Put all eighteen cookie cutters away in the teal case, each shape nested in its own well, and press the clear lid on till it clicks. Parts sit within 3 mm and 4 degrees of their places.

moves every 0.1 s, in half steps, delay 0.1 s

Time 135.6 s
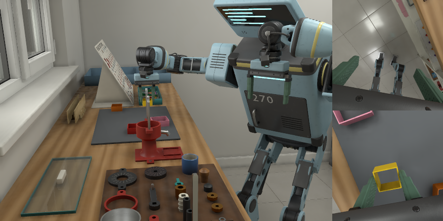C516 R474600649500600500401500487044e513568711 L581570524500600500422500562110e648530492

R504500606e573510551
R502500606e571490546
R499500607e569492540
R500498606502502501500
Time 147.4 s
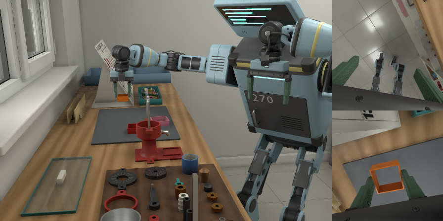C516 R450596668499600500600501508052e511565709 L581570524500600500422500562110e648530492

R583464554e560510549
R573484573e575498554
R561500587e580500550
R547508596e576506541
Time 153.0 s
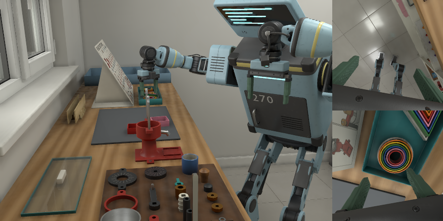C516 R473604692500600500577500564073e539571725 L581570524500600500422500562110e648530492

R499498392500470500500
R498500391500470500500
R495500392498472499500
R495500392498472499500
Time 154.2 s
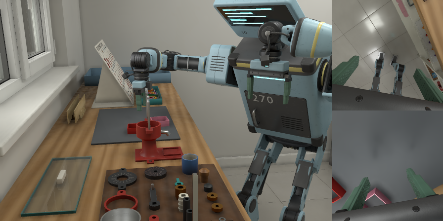C516 R468604621500600501521499598073e496559692 L581570524500600500422500562110e648530492

R485500393498472499500
R483500392497472501500
R483500397499474502500
R485500402499480502500e472488409
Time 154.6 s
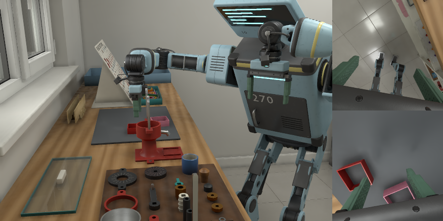C516 R464604598500600500501500600073e487553671 L581570524500600500422500562110e648530492

R487500412500488500500
R490508441
R494512468
R497510487497500501500
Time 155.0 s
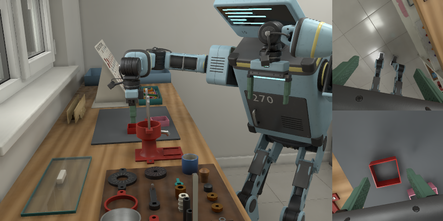C516 R462605584500600501495499600073e484552658 L581570524500600500422500562110e648530492

hold
hold
hold
R505506503
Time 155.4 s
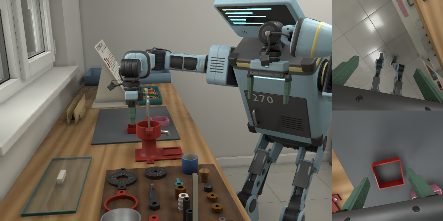C516 R462606584500600500495500600073e484553658 L581570524500600500422500562110e648530492

R510512503
R508522502
R503526499
R500526500
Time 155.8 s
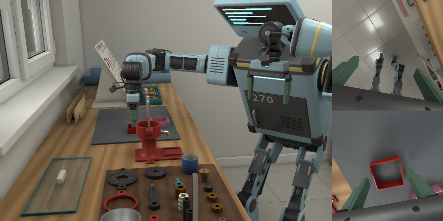C516 R464610584500600500495500600073e484554658 L581570524500600500422500562110e648530492

R500520500
R500512500
hold
hold
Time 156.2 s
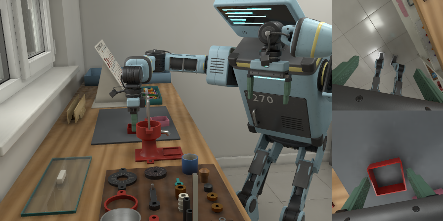C516 R464613584500600500495500600073e484555659 L581570524500600500422500562110e648530492

hold
R500500500500500500484
R500498500
R500486500
R501470503
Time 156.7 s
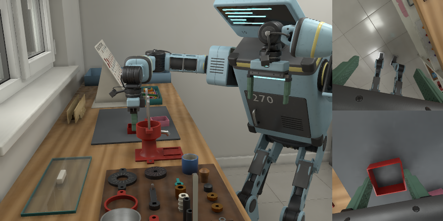C516 R463611584500600500495500600061e484554659 L581570524500600500422500562110e648530492

R502452510
R504442522502500501495
R508456549502506501500e508498545
R512480573500514500500e515510571
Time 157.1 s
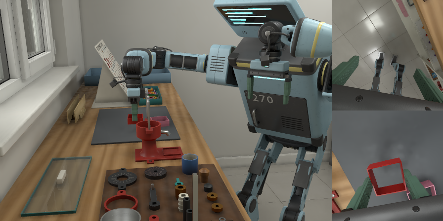C516 R465601592499600500499500600061e485552664 L581570524500600500422500562110e648530492

R512494594500522500500e522518588
R514498604501526498500
R516500609501528498500
R516500609500530500500
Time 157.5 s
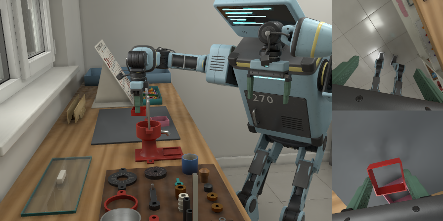C516 R468600612500600500515500599061e492556684 L581570524500600500422500562110e648530492

R516500609500530500500
R513502610501530498500
R511500609501530498500
R511500609502528501500
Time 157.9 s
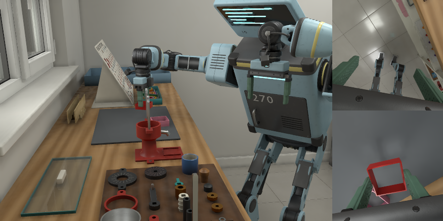C516 R471600636500600499537501593061e504563703 L581570524500600500422500562110e648530492

R509500610502528501500e568528564
R509500610501530498500e573524560
R509500610501530498500e574514554
R505500608500530500500e571506546
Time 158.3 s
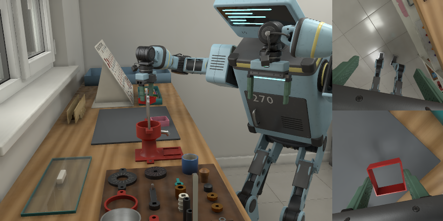C516 R473600663500600500559500581061e520569716 L581570524500600500422500562110e648530492

R504500610502528501500e571498541
R502500609502528501500e570490538
R500500610500530500500e562496528
R500500610500530500500e554504521
